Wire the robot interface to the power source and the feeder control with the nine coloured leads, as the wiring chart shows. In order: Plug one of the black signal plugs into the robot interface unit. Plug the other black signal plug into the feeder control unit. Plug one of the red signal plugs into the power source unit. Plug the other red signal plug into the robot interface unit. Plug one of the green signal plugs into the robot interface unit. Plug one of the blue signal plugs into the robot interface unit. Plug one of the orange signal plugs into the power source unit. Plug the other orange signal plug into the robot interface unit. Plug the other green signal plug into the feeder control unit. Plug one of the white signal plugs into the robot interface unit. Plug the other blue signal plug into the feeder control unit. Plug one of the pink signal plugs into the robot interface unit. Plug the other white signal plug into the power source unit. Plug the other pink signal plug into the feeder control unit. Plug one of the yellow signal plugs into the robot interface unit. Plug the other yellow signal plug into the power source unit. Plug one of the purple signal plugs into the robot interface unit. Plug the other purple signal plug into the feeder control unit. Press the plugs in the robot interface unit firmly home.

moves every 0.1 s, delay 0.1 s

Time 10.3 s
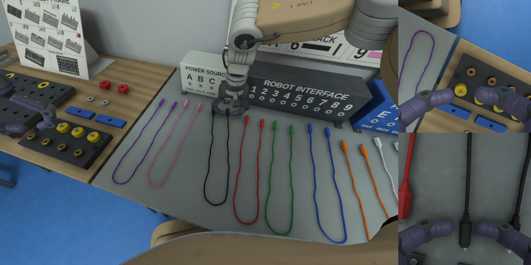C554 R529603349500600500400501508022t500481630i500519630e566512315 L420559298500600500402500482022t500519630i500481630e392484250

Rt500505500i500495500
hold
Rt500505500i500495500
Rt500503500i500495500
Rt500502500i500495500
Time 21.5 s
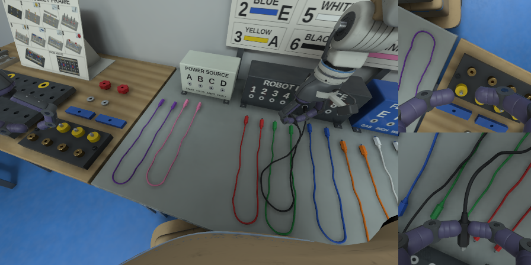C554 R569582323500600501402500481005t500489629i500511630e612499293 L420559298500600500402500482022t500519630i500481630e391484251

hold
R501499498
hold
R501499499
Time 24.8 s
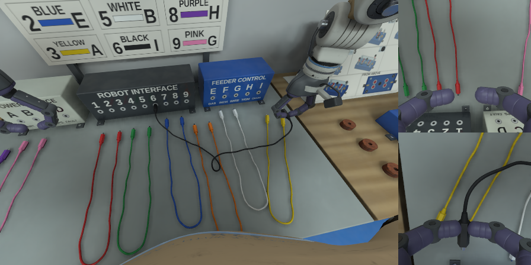C554 R566585332500600500402500482005t500488629i500511630e608500297 L420559298500600500402500482022t500519630i500481630e391484251

R485515552e457510528
R487516549501500500500e456512525
R491513540
R494509529
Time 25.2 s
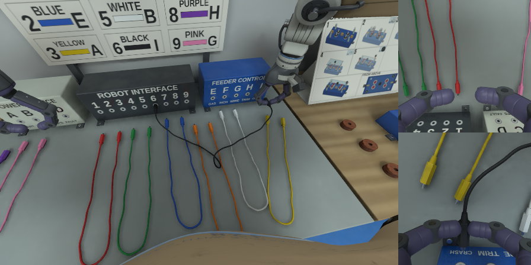C554 R561592353500600499402500482005t500488629i500511630e592504308 L420560298500600500402500482022t500519630i500481630e391484250

R498504515
hold
hold
R500498499
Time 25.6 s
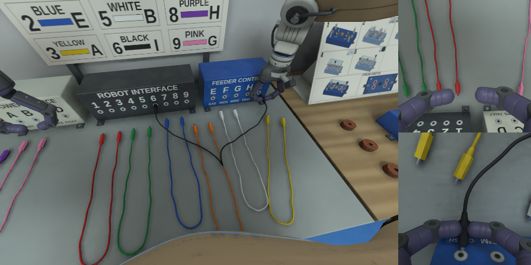C554 R560594358500600500402500482005t500488629i500511630e585507311 L420560298500600500402500482022t500519630i500481630e391484250

hold
R500499502
R501499505
R500499508
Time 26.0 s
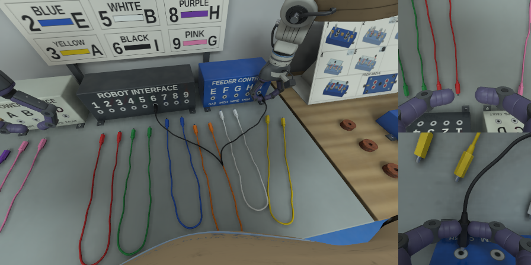C554 R560594359500600500402500481005t500488629i500511630e584507311 L420560298500600500402500482022t500519630i500481630e391484250

R499499508
R498499509
R498498511e485510506
R498498509
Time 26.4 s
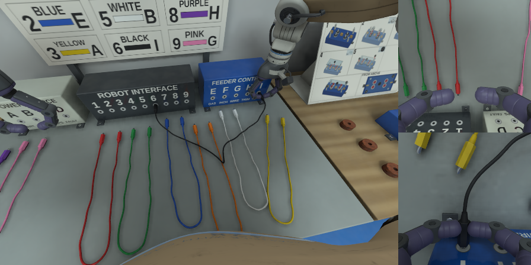C553 R559594363500600499402500482005t500488629i500511630e581509313 L420559298500600500402500482022t500519630i500481630e391484251

hold
Ri500475481
hold
Rt500512491i500480486 L500501501
R499498502t500504497i500492496 L501512509
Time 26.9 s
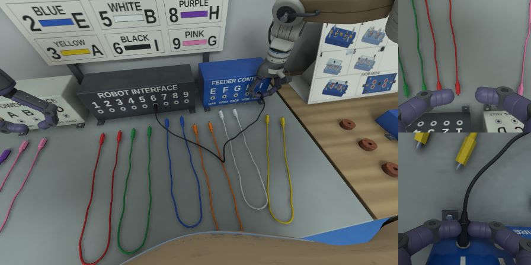C553 R559594364500600500402500482005t500488629i500511630e579510314 L420559298500600500402500482022t500519630i500481630e392484251

R500498499t500499500i500501500 L502524518
Rt500497500i500503500 L504534525
R500496498t500495500i500505500 L504539528
R501485492t500492501i500509501 L504541529501501500500
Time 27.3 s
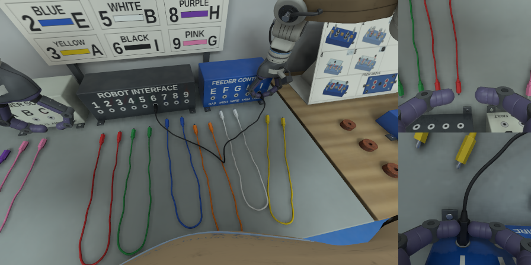C554 R559594363500600500402500482008t500487629i500511630e580510313 L421569305500600499402500482022t500519630i500481630e393489258

R501472484i500507501 L504541528
R500468470t500498500i500504500 L504537523e511521526
R497471458i500501500e522477483 L502531517
R495475451t500501500e523477480 L501518509
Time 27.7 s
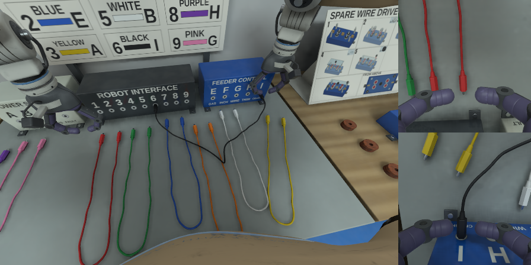C554 R559585357500600501402500481023t500479630i500519631e586504309 L423586316500600499402500483022t500519630i500481630e397498270

R494477448e520479480 L500506503
R493479448e515479479
R493479449e512481479
R493482455
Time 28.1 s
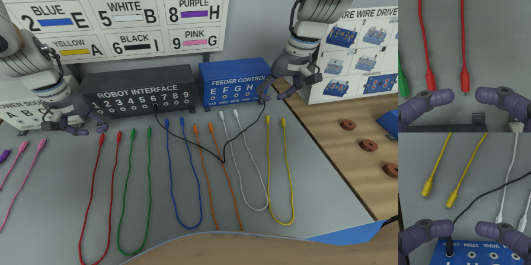C554 R557576337500600502402501481022t500480630i500519630e596494300 L423591319500600500402500483022t500519630i500481630e398501273

R495485464
R497491478
R499496490
hold
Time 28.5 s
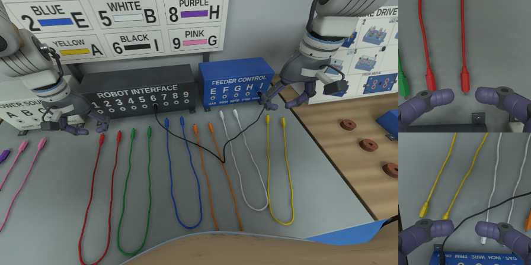C554 R555570323500600502402500481022t500480630i500519630e600490294 L423591319500600500402500482022t500519630i500481630e398500273

hold
L500514499e497514507
L499528500e495525512
L499531500
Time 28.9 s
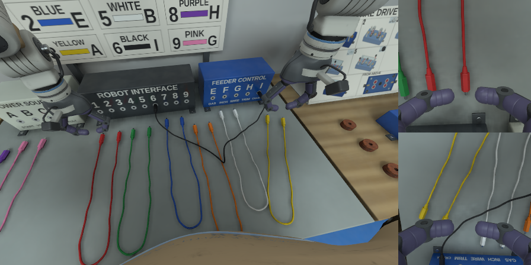C554 R555570323500600500402500482022t500480630i500519630e600490294 L423593319500600500402500483022t500519630i500481630e397502274

L500523500
L501513498
L500503498
hold
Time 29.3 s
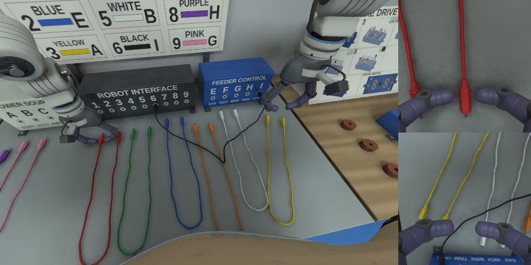C554 R555570323500600500402500482022t500480630i500519630e600490293 L423604319500600500402500483022t500519630i500481630e396510277

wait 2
L500499499
Lt500494500i500505501
hold
Li500505500
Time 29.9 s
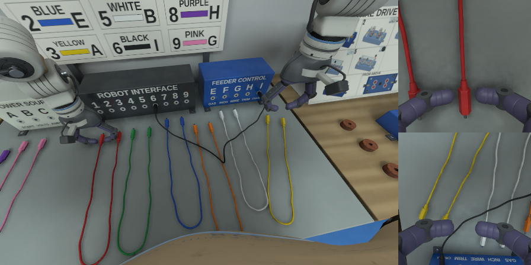C554 R555570323500600500402500482022t500480630i500519630e600490294 L422604319500600500402500482020t500518630i500482631e396510277

Lt500497500i500506500
Lt500497500i500506500
Lt500499498i500506497
Lt500492493i500516489
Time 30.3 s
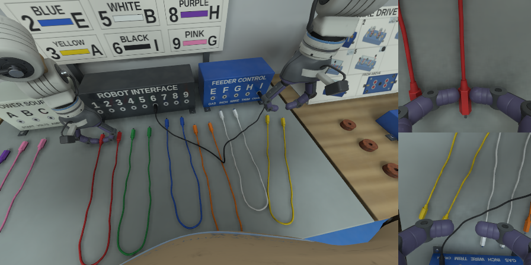C554 R555570323500600500402500482022t500480630i500519630e600490294 L422604319500600500402500483009t500513631i500487632e396510277

Lt500485488i500524481
L500492499t500484488i500524481
L500479499t500484490i500524484
L497466499t500483490i500525483
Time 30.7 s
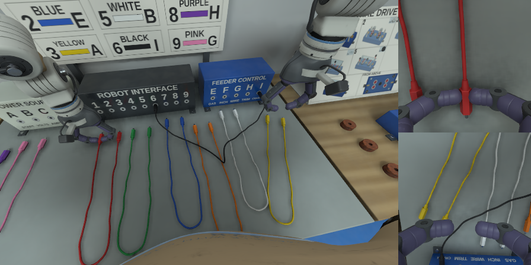C554 R555570323500600500402500482022t500480630i500519630e600490294 L422602319500600500402500482006t500512628i500490629e396509277

L492460498
L479467496t500484489i500525481
L463482495e487491484
R499499499 L452494493e483498484
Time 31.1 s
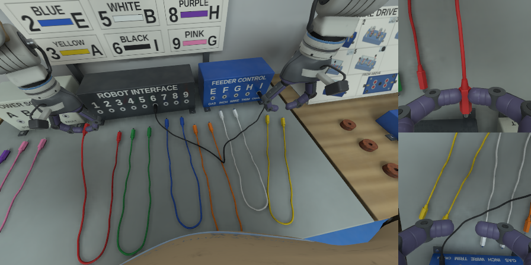C554 R555570323500600500402500481022t500480630i500519630e600490294 L416588319500600501402500482005t500512629i500489630e394502272

L449499493e482502485
L449500493500499500500e484503487
L449499494e487504490
L456503501e493510500
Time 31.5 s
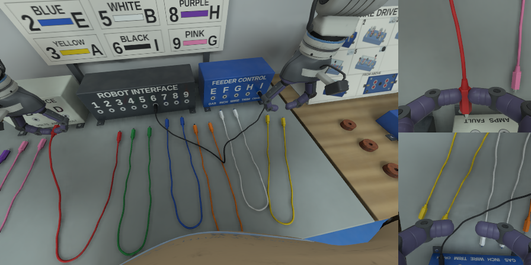C554 R555570323500600500402500482022t500480630i500519630e601490294 L395588316501600500402501482005t500512629i500490630e386502265

L467510514e503517515
L478513522e512518525
L490511522
L498506515
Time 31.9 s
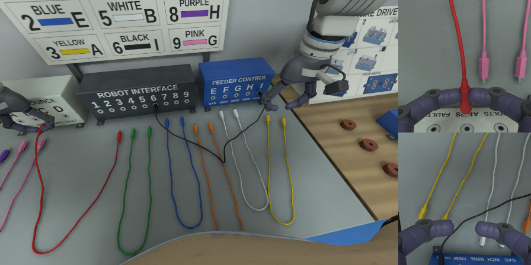C554 R555570323500600500402500482022t500480630i500519630e601490294 L382592322501600500402501482005t500512629i500490630e386507268

L501502507
hold
hold
hold
hold
